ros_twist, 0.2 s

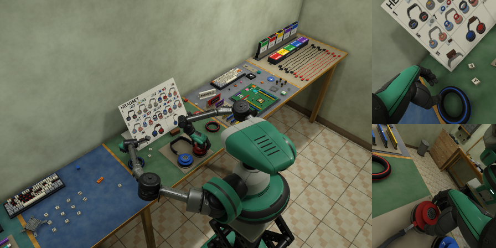R 471 -110 52, 0 0 -100, -83 -56 0, 62, tips 15 9 124, 23 86 126, 6 85 125, -10 40 66, -22 39 60. L 698 230 61, 0 0 -100, -96 26 0, 30, tips 15 -25 124, 23 -69 125, 7 -69 126, -10 -40 66, -21 -39 60. Base. Camera -373 787 1426, 53 -49 -70, -68 -73 0

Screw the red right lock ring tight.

right_twist: {linear: {x: 0.007, y: -0.015, z: -0.001}, angular: {x: -0.01, y: 0.01, z: -0.03}}
right_gripper: {position: 0.053}
right_thumb: {thumb_x: 0.000, thumb_y: 0.017, thumb_z: 0.000}
right_index: {index_x: 0.000, index_y: -0.013, index_z: 0.000}
right_middle: {middle_x: 0.000, middle_y: -0.017, middle_z: 0.000}
right_ring: {ring_x: 0.000, ring_y: 0.000, ring_z: 0.000}
right_little: {little_x: 0.000, little_y: 0.000, little_z: 0.000}
left_twist: {linear: {x: 0.000, y: 0.000, z: 0.000}, angular: {x: 0.00, y: 0.00, z: 0.00}}
left_gripper: {position: 0.029}
left_thumb: {thumb_x: 0.000, thumb_y: 0.000, thumb_z: 0.000}
left_index: {index_x: 0.000, index_y: 0.000, index_z: 0.000}
left_middle: {middle_x: 0.000, middle_y: 0.000, middle_z: 0.000}
left_ring: {ring_x: 0.000, ring_y: 0.000, ring_z: 0.000}
left_little: {little_x: 0.000, little_y: 0.000, little_z: 0.000}
cmd_vel: {linear: {x: 0.000, y: 0.000}, angular: {z: 0.00}}
